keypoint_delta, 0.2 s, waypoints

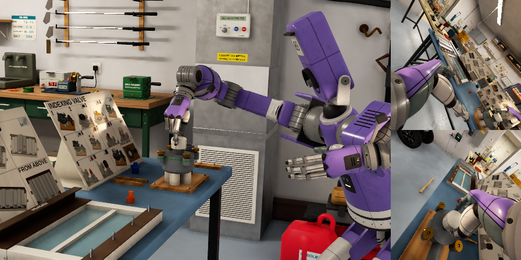R -42 340 1647, 1 100 0, -40 1 -92, 28, tips 9 17 124, 19 75 126, 6 45 63, -10 43 56. L 277 292 1249, -67 18 72, 70 -17 70, 96, tips 15 12 123, 21 -106 124, 4 -106 125, -13 -107 122. Base. Camera 1373, 1 18 98, 100 -3 0

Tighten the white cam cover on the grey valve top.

R500500499505499512496500491t504491500i498508500m500499506r500499505 L500500500 B500500500
